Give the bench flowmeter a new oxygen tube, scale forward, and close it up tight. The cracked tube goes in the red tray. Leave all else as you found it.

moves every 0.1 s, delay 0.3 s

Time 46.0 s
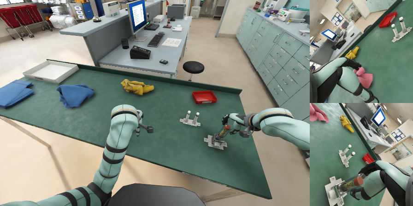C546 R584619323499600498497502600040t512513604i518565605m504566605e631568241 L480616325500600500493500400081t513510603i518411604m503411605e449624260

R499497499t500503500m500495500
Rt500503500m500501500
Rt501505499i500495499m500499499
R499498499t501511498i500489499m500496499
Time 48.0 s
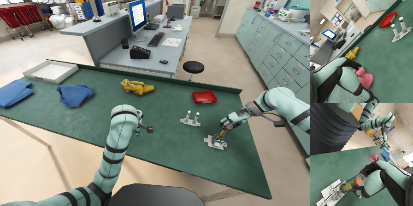C546 R584618323499600500402499480027t512520604i517560605m504560605e624572260 L480615325500600500493500400081t513510603i518411604m503411605e449624259

R499495500499480499500
R499495498
R499496498500500499500t500509498i500494498m500496499
hold
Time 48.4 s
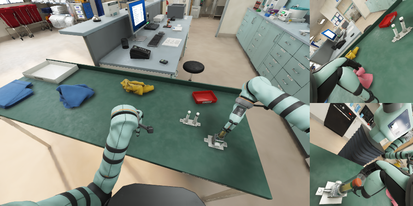C547 R584618323499600500430499429027t512520604i517560605m504560605e618570272 L480616324500600500493500400081t513510603i518411604m503411605e449624259

R499498499
Rt501510498i500494499
R499494499500502500500
R499486498500505500500
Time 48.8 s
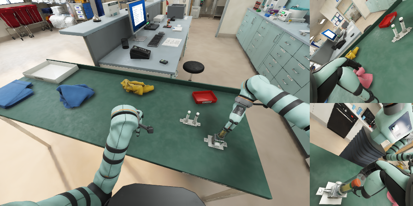C546 R584617323500600500430500428028t512520604i518560605m503560605e618570273 L480615324500600500493500400081t513510603i518411604m503411605e449624259

R499479497500510500500
R498476498500515500500
R498475499500518500500
R499475499500519500500t501511498i499493499
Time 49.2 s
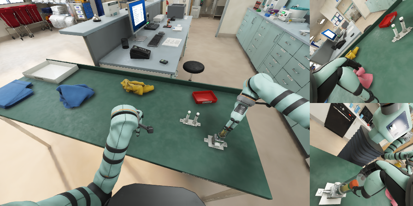C546 R584612322500600500424500435028t512520604i518560605m503560605e620567271 L480616324500600500493500400081t513510603i518411604m503411605e449624259

R499475499500518500500t501513497i499492498m500495499
R499475499500518500500t501515496i499491498
R499475499500519500500t501516496i500490498m500494498
R499476499500518500500t502518495i500488497m500492498
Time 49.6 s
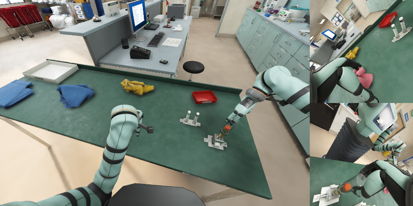C546 R584602322500600500409500458028t512520604i518560605m503560605e624561266 L480616324500600500493500400081t513510603i518411604m503411605e449624259

R500478498500517500500
R504480496500517501500
R512486492500516501500
R522494487500515500500
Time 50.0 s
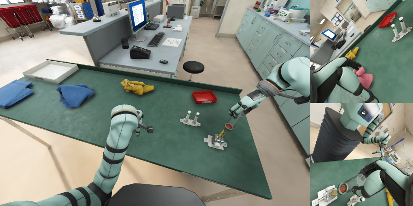C546 R584592322500600500401500485027t512520604i518560605m503560605e627555260 L480615325500600500493500400081t513510603i518411604m503411605e449624259

R530500483500515500500
R534505481500516500500
R530512484500518499500
R522519488500518499500
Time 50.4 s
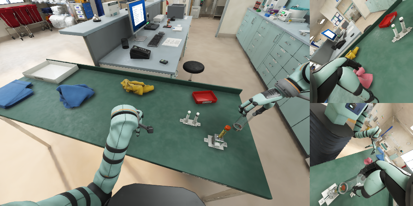C546 R592589318500600500400500507027t512520604i518560605m503559605e630551251 L480616324500600500493500400081t513510603i518411604m503411605e449624259

R514526491500518500500t501515496i499491498m501494498
R508532494500518500500t501517496i499489498m501493498
R505536496500518499500t501518495
R504538496500518500500
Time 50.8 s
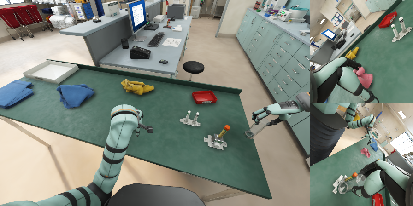C546 R604598312500600500407500537027t512520604i518560605m503559605e632542235 L480615325500600500493500400081t513510603i518411604m503411605e449624260

R502539497500515500500
R501541498501510499500
R500540498501505499500
R499534498500502500500
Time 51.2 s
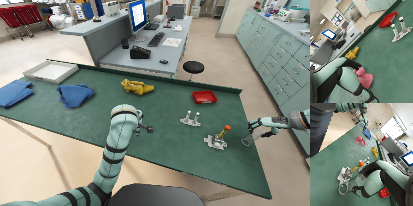C546 R607616311500600499420500560027t512520604i518560605m503559605e633545232 L480615325500600500493500400081t513510603i518411604m503411605e449624260

R499525499
R499516499
R498508499
Rt501512497i500492498m500494498
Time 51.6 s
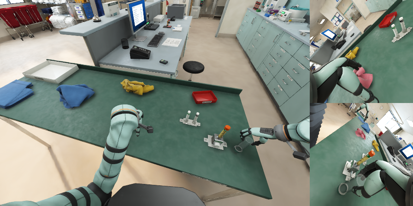C546 R607632311500600500423500563027t512520604i518560605m503559605e633556233 L480615325500600500493500400081t513510603i518411604m503411605e449624260

R499499499t501506499i500496499m500497499
Rt500501500i499500500m500499500
Rt500499500i500501500m500501500
Rt500499500i500502500m500502500
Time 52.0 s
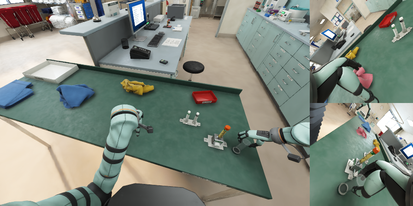C546 R607635311500600500423500563028t512519604i518560605m503559605e633558233 L480615325500600500493500400081t513510603i518411604m503411605e449624260

Rt500499500i500502500m500503500
Rt500498500i500503500m500503500
Rt500494500i500506500m500506500
hold
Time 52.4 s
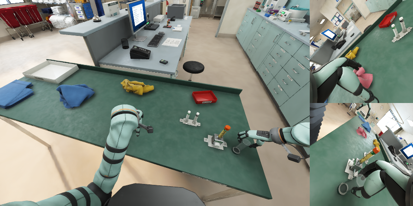C546 R607635311500600500423500563032t512517604i518562605m503562605e633558233 L480616325500600500493500400081t513510603i518411604m503411605e449624260

hold
Rt501498500
R499493500
R499484500
